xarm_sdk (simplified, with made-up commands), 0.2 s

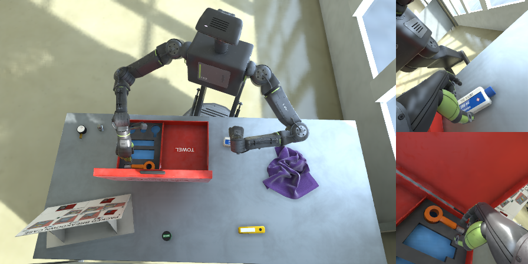R 571 -261 923, 4 6 -100, 95 31 6, 16, tips 15 25 124, 15 68 125, 7 44 74, -10 40 66, -22 39 60. L 274 215 898, -3 0 -100, 98 21 -3, 50, tips 15 -2 124, 15 -91 126, 6 -44 74, -10 -41 66, -22 -39 59. Base. Camera 877 191 2278, -38 -12 -92, -35 94 2
right.set_servo_cartesian([571.3, -261.5, 922.6, 176.6, -2.7, 108.3])
right.set_gripper_position(140)
right.move_thumb(14.7, 25.3, 124.1)
right.move_index(15.0, 68.3, 125.1)
right.move_middle(6.6, 43.9, 74.2)
right.move_ring(-9.7, 40.1, 65.9)
right.move_little(-21.6, 39.0, 59.7)
left.set_servo_cartesian([273.5, 214.5, 897.8, -178.4, -0.1, 102.1])
left.set_gripper_position(447)
left.move_thumb(15.2, -1.9, 124.4)
left.move_index(15.0, -91.1, 125.8)
left.move_middle(6.0, -43.6, 73.9)
left.move_ring(-9.9, -40.5, 66.3)
left.move_little(-21.6, -38.9, 59.3)
base.move(0.0, 0.0, 0.0)

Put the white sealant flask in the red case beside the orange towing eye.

right.set_servo_cartesian([571.6, -261.5, 922.3, 176.7, -2.7, 108.3])
right.move_thumb(14.8, 25.2, 124.2)
right.move_index(14.8, 68.3, 125.1)
right.move_middle(5.8, 43.9, 73.6)
right.move_ring(-9.7, 40.1, 66.0)
right.move_little(-21.3, 39.1, 59.1)
left.set_servo_cartesian([274.7, 212.4, 890.9, -178.4, -0.1, 102.1])
left.set_gripper_position(446)
left.move_thumb(15.2, -2.0, 124.4)
left.move_index(15.0, -91.3, 125.8)
left.move_middle(5.7, -43.8, 73.1)
left.move_ring(-9.9, -40.7, 65.8)
left.move_little(-21.4, -38.9, 59.4)
base.move(0.0, 0.1, 0.0)
